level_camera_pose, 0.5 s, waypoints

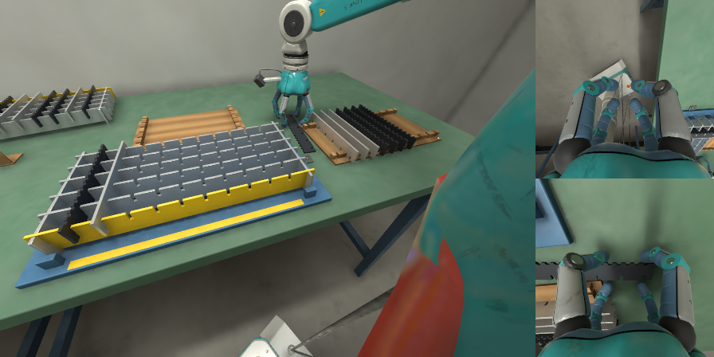R 66 256 514, 1 100 1, 54 -1 84, 59, tips 0 -36 123, 36 0 123, 0 36 123, -36 0 124. L -480 103 -122, 0 100 0, -85 0 53, 27, tips 0 20 123, 20 0 123, 0 -20 123, -20 0 123. Base. Head -44 44. Camera 268, 0 69 72, 100 0 0
R517564379501600501554499584059t500500500i500500500m500500500r500500500 L380526219500600500415500553027t500500500i500500500m500500500r500500500 B500500500 E500500

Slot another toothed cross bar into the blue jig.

R517565379501600501554499584043t500509500i491500500m500491500r508500500 L380526219500600500415500553028m500501500r500500501
